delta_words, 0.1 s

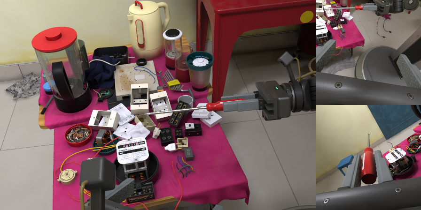R 109 528 590, -100 5 -1, 0 33 94, 23. L -19 380 250, 39 49 78, 91 -5 -42, 110. Camera 808, -6 66 75, 100 9 0

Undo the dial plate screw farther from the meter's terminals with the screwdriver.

R left 3 up 13 away 3 tipnear 22 cw 2 tipright 5 close 23 L right 0
